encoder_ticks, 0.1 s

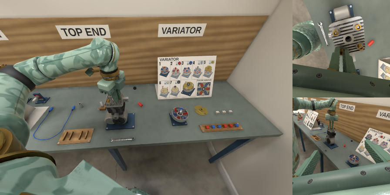R joints 10 38 29 131 -89 97 -87, 354 -235 352, 25 96 -12, 91 -19 36, 110. L joints 83 67 -67 125 135 -126 13, 394 299 225, 0 0 -100, 100 3 0, 9. Torso joints 323. Base. Camera 146 35 562, 65 30 -70, 43 -90 0
2165,2479,2381,3533,1039,3146,1061,110,2997,2810,1285,3465,3589,612,2194,9,323,0,0,2048

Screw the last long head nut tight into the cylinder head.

2164,2479,2382,3534,1039,3146,1061,110,2951,2802,1339,3466,3601,579,1889,0,323,0,0,2048
